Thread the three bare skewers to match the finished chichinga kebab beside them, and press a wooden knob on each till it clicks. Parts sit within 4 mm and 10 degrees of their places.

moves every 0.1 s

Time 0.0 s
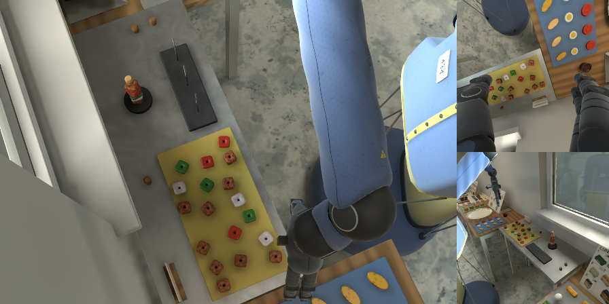C574 R534757274500600500499500400152t500408677i515590678m485590678e530646381

R501499500
B498500506
B492501521
B485501538
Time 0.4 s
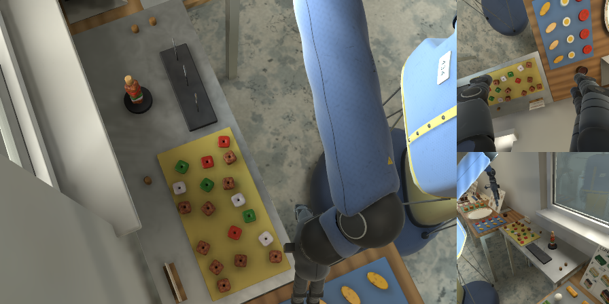C574 R537757271501600500501500400152t500408677i515590678m485590678e530646377

B481501548
B481501549
B484501540
B491500523
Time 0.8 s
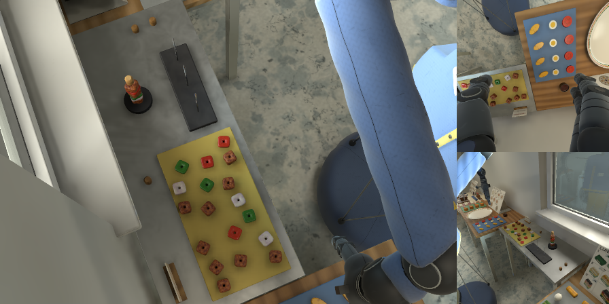C574 R560757254500600500516500401152t500408677i515590678m485590678e537646360

hold
hold
hold
hold
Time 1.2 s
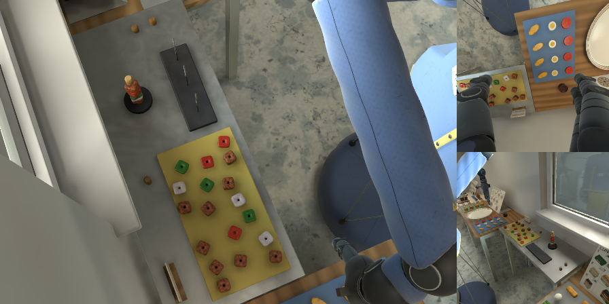C574 R559757254501600500516500401152t500408677i515590678m485590678e537646359

R494499506500498500500t500501500i500499500m500499500
R483502514500496500500t500510500i500490500m500490500
R475505520500490500500t500512500i500488500m500488500
R473507522500484500500t500511499i500489499m500489499
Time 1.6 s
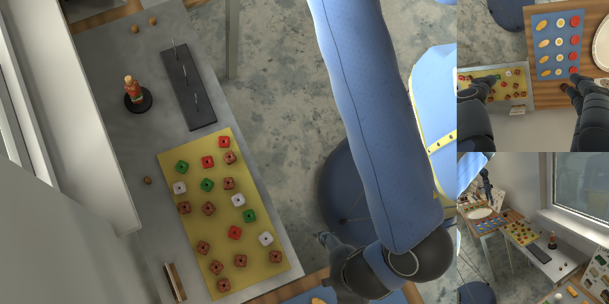C574 R553758259501600500523500403142t500417677i515581679m485581679e534647364

R476507519500482500500t500508499i500490499m500490499
R480507516500481501500t500507500i500489500m500489500e497497515
R482508514500481501500t500506500i500488500m500488500e499496512
R482508514500481501500t500506500i500488500m500488500
